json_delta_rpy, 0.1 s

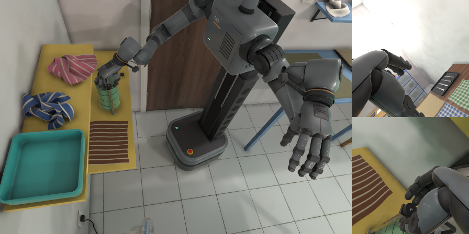R 640 -90 231, 5 -1 -100, 100 -5 5, 33, tips 16 22 123, 26 71 124, 6 71 124, -13 40 66. L 357 579 579, 36 35 -86, -61 -61 -50, 96, tips 17 13 122, 29 -106 123, 6 -107 125, -18 -107 121. Base. Camera 768 619 1026, -36 -45 -82, -88 45 14

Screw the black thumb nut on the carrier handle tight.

{"right": {"position": {"x": -0.3, "y": 0.4, "z": -0.3}, "rotation": {"roll": 0.4, "pitch": -0.2, "yaw": 4.1}}}
